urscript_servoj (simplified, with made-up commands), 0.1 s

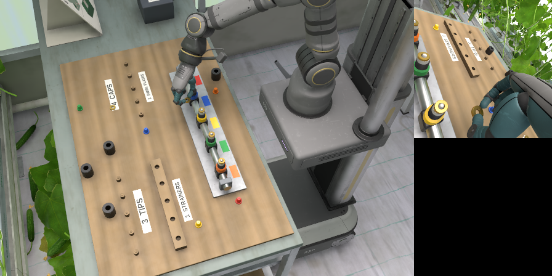R joints 8 3 -15 121 47 47 -81, 430 -41 116, -8 10 -99, 86 51 -2, 6, tips 14 25 91, 15 50 92, 5 37 53. Torso joints 511. Base. Camera 626 767 1135, -17 -54 -82, -95 30 0
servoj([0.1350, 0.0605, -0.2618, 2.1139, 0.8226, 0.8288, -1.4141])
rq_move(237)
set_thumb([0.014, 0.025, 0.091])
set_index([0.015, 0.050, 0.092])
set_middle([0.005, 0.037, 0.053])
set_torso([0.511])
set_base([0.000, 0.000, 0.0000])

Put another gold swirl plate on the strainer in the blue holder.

servoj([0.2320, 0.0714, -0.3413, 2.1141, 0.8159, 0.9416, -1.5453])
rq_move(255)
set_thumb([0.014, 0.032, 0.088])
set_index([0.016, 0.043, 0.089])
